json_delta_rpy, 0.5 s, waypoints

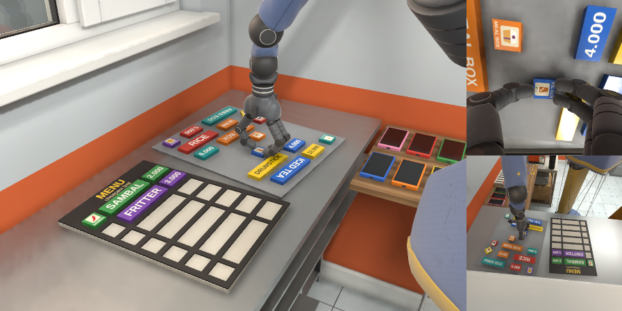R 68 -920 20, 1 0 -100, -64 77 0, 32, tips 0 -28 159, 15 27 160, -15 27 160. Base. Camera 494 177 661, -26 -83 -49, -95 30 0

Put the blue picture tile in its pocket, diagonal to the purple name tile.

{"arm": {"position": {"x": 4.3, "y": 2.4, "z": 15.1}, "grip": 0.11, "thumb": {"thumb_x": 0.0, "thumb_y": 6.0, "thumb_z": -2.1}, "index": {"index_x": 0.0, "index_y": -3.8, "index_z": -1.1}, "middle": {"middle_x": 0.0, "middle_y": -4.4, "middle_z": -1.5}}}
